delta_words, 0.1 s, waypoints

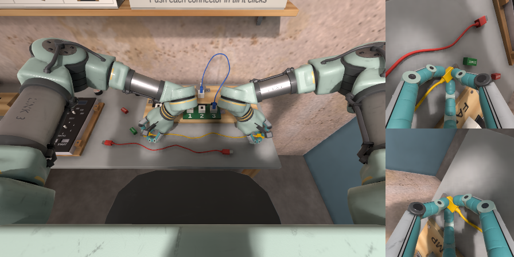R 261 497 323, 61 79 -1, -79 61 2, 11, tips 0 -10 146, 15 6 145, -14 6 146. L -175 497 331, -61 79 1, -79 -61 1, 14, tips 0 11 147, 17 -8 145, -14 -7 146. Base. Head 0 54. Camera 514, 0 82 58, 100 0 0

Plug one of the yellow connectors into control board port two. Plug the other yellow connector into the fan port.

R down 1 tipaway 0 close 11t500510494i485494492m515494492 L down 1 near 1 tipaway 0 close 14t500488493i484507492m516508491 B500499500 E499499
